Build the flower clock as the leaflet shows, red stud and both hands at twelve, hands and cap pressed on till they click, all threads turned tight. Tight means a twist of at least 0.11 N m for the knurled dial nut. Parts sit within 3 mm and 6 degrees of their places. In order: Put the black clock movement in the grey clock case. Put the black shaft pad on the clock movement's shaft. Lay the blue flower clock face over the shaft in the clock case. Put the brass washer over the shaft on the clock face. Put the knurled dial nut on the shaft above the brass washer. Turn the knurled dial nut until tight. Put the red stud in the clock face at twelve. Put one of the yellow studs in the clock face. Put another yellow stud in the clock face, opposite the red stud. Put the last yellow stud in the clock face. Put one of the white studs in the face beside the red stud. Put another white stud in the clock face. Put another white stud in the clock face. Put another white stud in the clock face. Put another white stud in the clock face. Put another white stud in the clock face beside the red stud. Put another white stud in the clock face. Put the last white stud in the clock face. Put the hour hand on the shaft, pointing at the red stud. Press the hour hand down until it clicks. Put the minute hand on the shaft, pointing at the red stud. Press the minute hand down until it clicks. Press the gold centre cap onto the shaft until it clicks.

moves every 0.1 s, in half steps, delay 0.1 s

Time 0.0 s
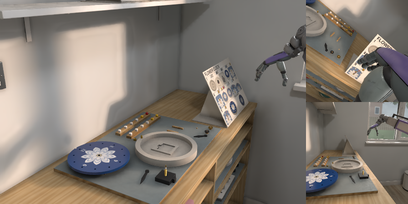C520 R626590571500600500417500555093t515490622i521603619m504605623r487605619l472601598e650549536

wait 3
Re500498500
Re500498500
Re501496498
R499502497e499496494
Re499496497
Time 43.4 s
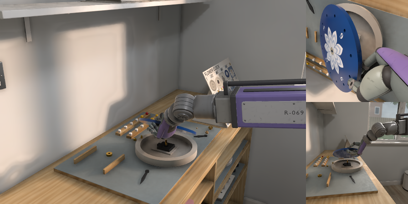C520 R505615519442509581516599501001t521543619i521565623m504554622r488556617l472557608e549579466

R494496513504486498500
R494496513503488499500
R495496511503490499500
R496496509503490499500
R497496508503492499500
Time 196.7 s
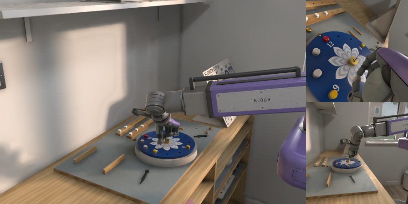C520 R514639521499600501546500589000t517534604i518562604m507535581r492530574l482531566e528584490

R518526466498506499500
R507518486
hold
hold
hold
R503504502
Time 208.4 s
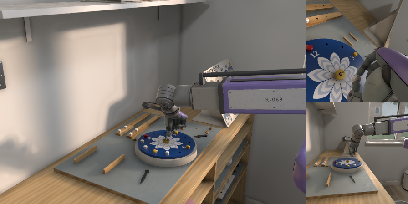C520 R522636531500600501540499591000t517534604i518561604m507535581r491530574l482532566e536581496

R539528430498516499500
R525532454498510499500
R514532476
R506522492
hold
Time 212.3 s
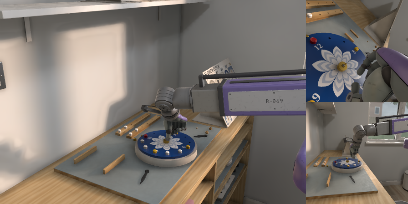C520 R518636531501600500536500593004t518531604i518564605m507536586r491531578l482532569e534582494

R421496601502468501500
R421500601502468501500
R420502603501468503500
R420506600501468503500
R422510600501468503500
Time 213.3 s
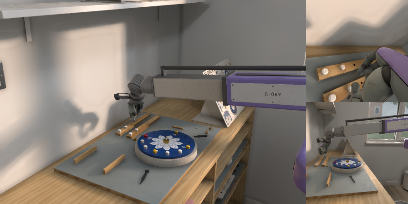C520 R477641582501600499482501598004t518531604i518564605m507536586r491531578l482532570e506586542

R480546527502490501500
R494540508502496501500
R499532502
R501526498
R503522499
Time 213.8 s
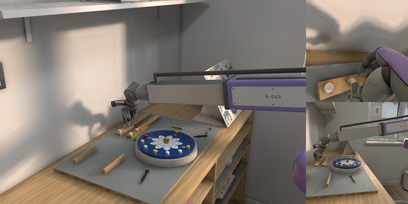C520 R471651590500600500473500596004t518531604i518564605m507536586r491531578l482532570e502596549

R503514499
R502510501
hold
hold
R501502498i499501500
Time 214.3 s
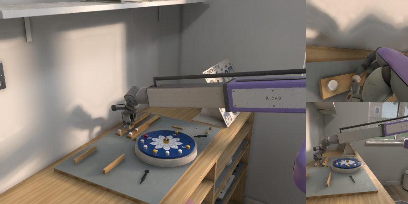C520 R471655590500600500474500596004t518531604i518564604m507536586r491531578l482532570e502600549

hold
Rt500502500i500499500
Rt500505500i501496500
R501500498
Rt500504500i500496500
Rt500499499i500499500r500500499
Rm500499498r500499497l501500499
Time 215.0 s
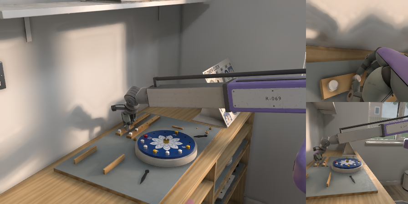C520 R471655590500600500474500596000t517535604i519561604m507536586r491531578l482532570e502600549

Rm500498497r500499496l501500498
Rt500502499m500498496l501500497
R501500498r500499497
Rt500502500r500500497
Ri500499500m500500499
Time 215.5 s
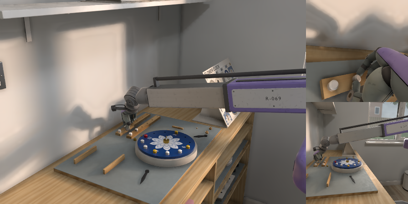C520 R471655590500600500474500596000t518534603i519561604m507534582r492530575l482532567e502600549

hold
R501498498
R501494498
R503488499
R503482499
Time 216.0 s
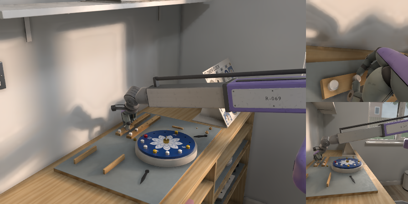C520 R471655590500600500474500596000t517534604i519561604m507534582r492530574l482532566e502600549

R503478499
R503474499
R507462497500496500500
R517452489500488500500
R543450471500474500500
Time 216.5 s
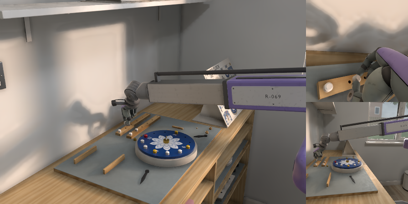C520 R472648589500600500472500596000t517534604i519561604m507534582r492530574l482532566e503594549

R570452452500458500500
R587462440499446502500
R591474435499440502500
R596482434500438500500
R597486432498438499500
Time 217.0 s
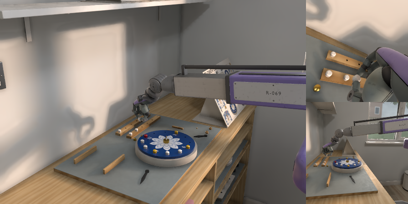C520 R490639576500600501434499575000t517534604i519561604m507534582r492530574l482532566e527585541

R597490432497438501500
R597494432497436501500
R597498432498436499500
R596500431498438499500
R596504431497438501500
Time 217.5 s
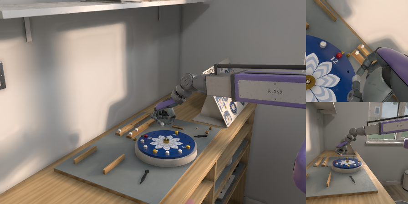C520 R515637558500600501404500529000t517534604i519561604m507534582r492530574l482532566e557583535

R596508431497436501500
R590514437497440498500
R578520446497448498500
R556528463497464498500
R531528478497480498500
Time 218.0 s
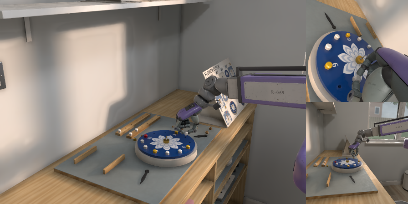C520 R537640542499600501402499479000t517534604i519561604m507534582r492530574l482532566e577584531

R514520490498490499500
hold
hold
R502500501498500499500
hold
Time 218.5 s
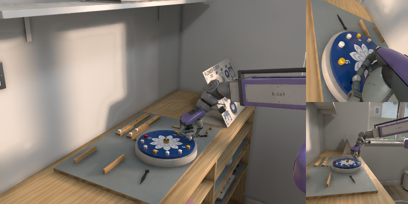C520 R540644540500600500404500473000t517534604i519561604m507534582r492530574l482532566e580588531

hold
R501504498
R500510500
R502512501
R502510501
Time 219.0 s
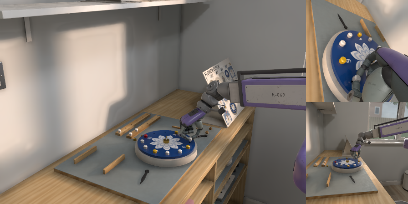C520 R540645540500600500404500473000t517534604i519561604m507534582r492530574l482532566e580589532

R503506499
R500504500
R500504500
hold
hold
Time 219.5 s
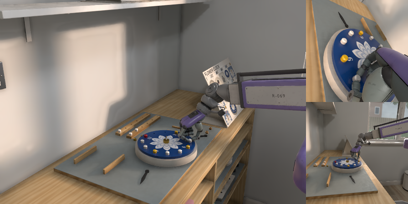C520 R540647540500600500404500473000t517534604i519561604m507534582r492530574l482532566e580590532

hold
R502500501t501500500
R502502501t500499500i500500501r500500501
R501500498i500501500r500500501
R501496498r500500499
R500492500t500499500i500501500r500500499
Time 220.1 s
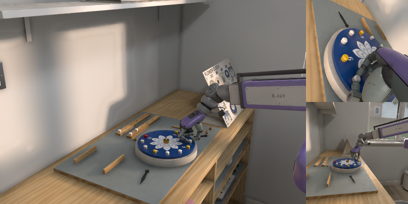C520 R540647540500600500404500473000t518533604i519562605m507534582r492530575l482532566e580591532

R502486501t500498500i500502500
R502480501
R500474500m500501502r500500501l500500501
R491466506m500501503r500500502l500500502
R477460516m499501504r499501503l500501503
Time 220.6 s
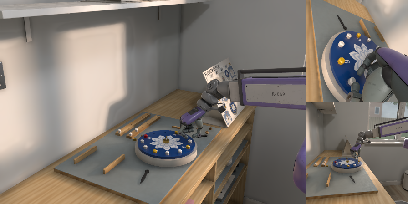C520 R540643541500600500404500473003t518531604i519564605m507535583r492531575l482532567e580588532

R450464539i499500500
R424472558m500501502l500501502
R404484573m500501501
R395490579
R391498582
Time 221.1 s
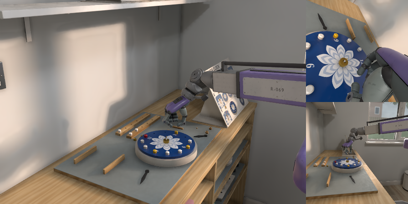C520 R522636554500600499404500473004t518531604i518564605m506536586r491532578l482533569e566582543

R391504582
R392512580
R395520579
R401532574
R415542564
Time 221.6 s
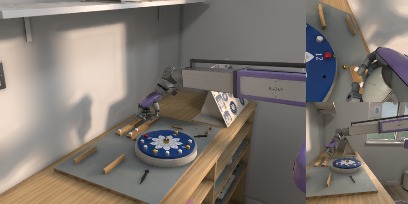C520 R494639575501600499404500473004t518531604i518564605m506536586r491532578l482533569e538584565

R444548542
R473550523
R493544507
R499534502
R501526498
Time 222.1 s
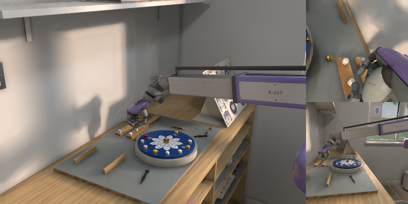C520 R483651583500600499404500473004t518531604i518564605m506536586r491532578l482533569e526595576

R501520498
R503514499
R503510499
hold
hold
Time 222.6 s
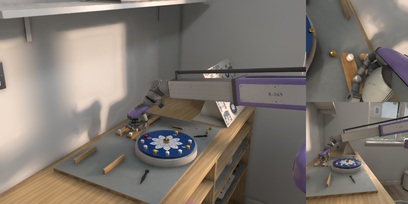C520 R483655583500600500404500473004t518531604i518564604m506536586r491532578l482533569e526600576

Rt500502500i500499500l500500501
Rt500505500i501496500
R502502501
Ri500496500l501500501
Rt500499499i500499500
Rm500499498r500499497l501500499
Rm500499497r501499496l501499498
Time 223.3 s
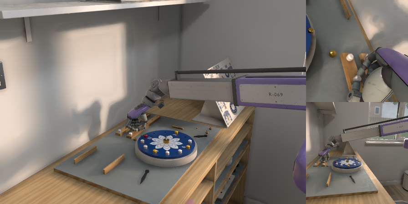C520 R483655583500600500404500473000t517534604i519561604m506536586r491532578l482532570e525600576

Rt500502499i500499500m500499496l501499497
Rm500499497r500499497
Rr500499497
Rt500501500m500499499l501500499
R503500499
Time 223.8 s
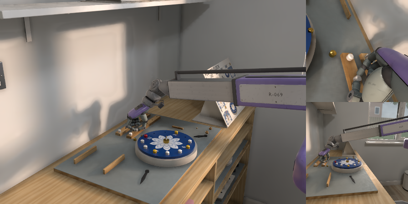C520 R483655583500600500404500473000t518534603i519561604m506535582r492530574l482531567e525600576

R503496499
R502494501
R502488501
R501482498
R501478498
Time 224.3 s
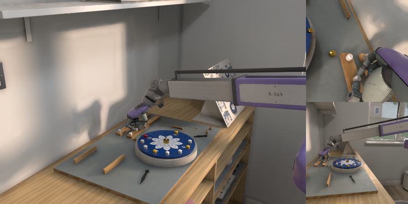C520 R483655583500600500404500473000t518534604i519562604m506534582r492530573l482531566e525599576

R503474499
R505466496
R511458491
R526456472
R545458453
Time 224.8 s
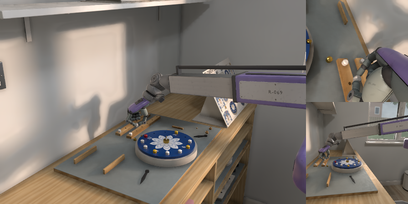C520 R484647582500600500404500473000t518534604i519561604m506534582r492530573l482531566e526593575

R559468436
R565480430
R563494434
R555504443
R538512460
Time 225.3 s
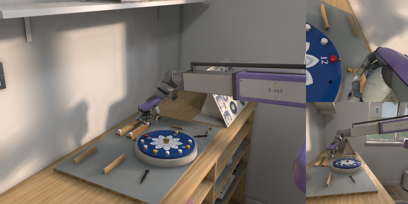C520 R498641567499600500404500473000t518534604i519561604m506534582r492530573l482531566e541587559

R523516477i500498499
R511512491
hold
hold
hold
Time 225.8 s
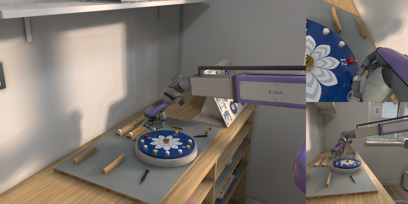C520 R503644561500600500404500473000t518534604i518561604m506534582r492530573l482531566e546589554

R501504498
R502510497
R501512498
R503508499
R503506499
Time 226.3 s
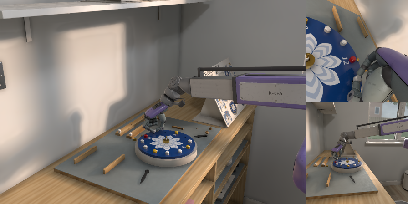C520 R503646561500600500404500473000t518534604i518561604m506534582r492530573l482531566e546591554

R503504499
R500502500
R500500500
hold
R503500499
hold
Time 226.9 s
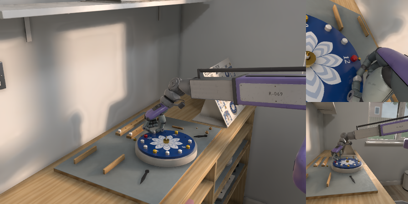C520 R503647561500600500404500473000t518534604i518561604m506534582r492530573l482531566e546592554

hold
hold
Ri500499500
Rt500499500i500501500r500500501
R500496500r500500501
R500492500t500498500i500501500r500500499
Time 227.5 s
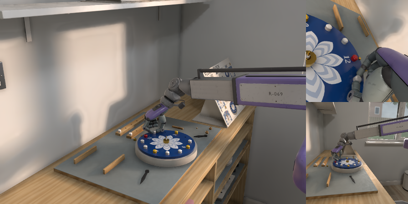C520 R504647561500600500404500473000t518534604i518562604m506534582r492530574l482531566e546592554

R503486499i500501500r500500499
R503478499t500498500i500502500
R500474500500502500500m500501502r500500501l500500502
R491468503500512500500m500501503r499501503
R480464508500526500500m500501503l500501502
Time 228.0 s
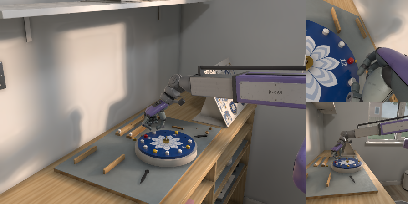C520 R503643561500600500403500475003t518531604i518564604m506535583r492530575l482531566e546589553

R458470520500552500500m500501503r500501502l500501502
R438484529500574500500l500501502
R424494536502592501500m500501502r500500501l500501502
R414498539503602499500l500501502
R411504540503604499500
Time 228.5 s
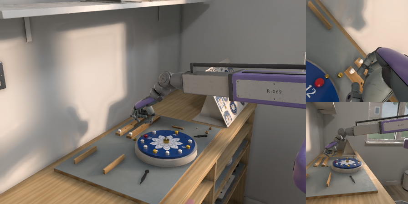C520 R489638568501600499406501533004t518531604i518564604m506536586r492531578l482532569e536584547

R409510540503602502500
R415520538504596501500
R425530534504588501500
R447542525504564501500
R471548515504538501500
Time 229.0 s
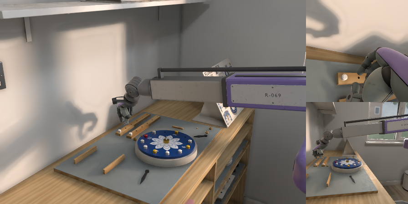C520 R467644578500600499462501593004t518531604i518564604m506536587r491531578l482532570e505588540

R489542505503518499500
R499532502
R502526501
R502522501
R502514501
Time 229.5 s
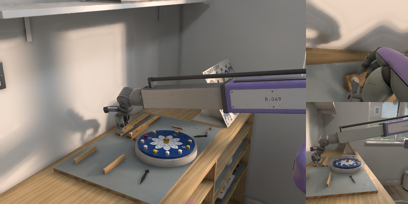C520 R465654579500600500474500596004t518531604i518564604m506536587r491531578l482532570e496598540

R503510499
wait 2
Rt500502500i500499501
Rt500505500i500496500
hold
Ri500496500
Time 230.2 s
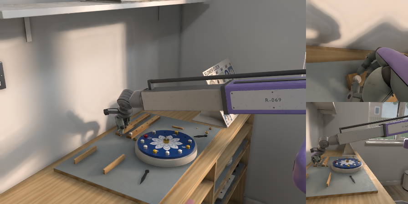C520 R465655579500600500474500596001t518533604i519563604m506536587r491531578l482532570e496600540

Rt500499499i500499500r500500499
Rm500499498r500499497l501499499
Rt500500499i500499500m500499496r500499496l501499498
Rl501499497
R503500499m500499497r500499497
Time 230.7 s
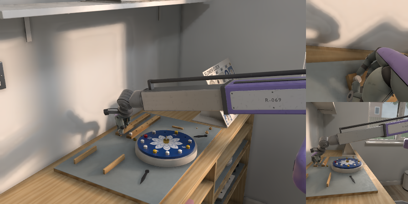C520 R465655579500600500474500596000t517533603i519561604m506536585r491531577l482532569e496600540

Rt500501500i500499500r500500497
hold
hold
R503498499i500498500m500500499
R503494499
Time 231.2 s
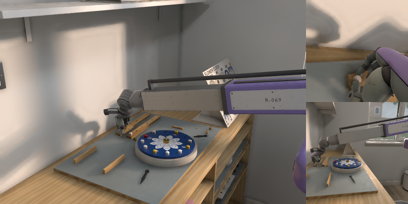C520 R465655579500600500473500596000t517534604i518561604m507535582r492530574l482531566e496600540

R503488499
R503482499
R503478499
R503474499
R507466500500496500500
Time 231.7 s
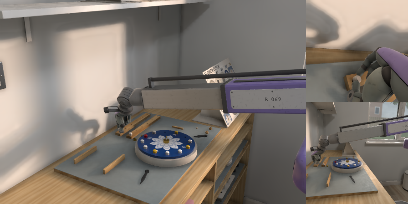C520 R465653579500600500473500596000t517534604i518561605m507535581r492530574l482531566e497597540

R517456497500492500500
R542450487500480500500
R567452475500466500500
R587460469500456500500
R598472464499450502500
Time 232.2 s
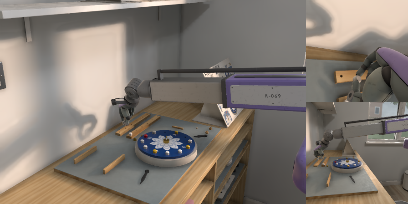C520 R473642576500600500460500592000t517534604i518561605m507535581r492530574l482531566e508588538

R602480464497448501500
R602484464498448499500
R602488464500446500500
R604494463499446502500
R604498463497446501500
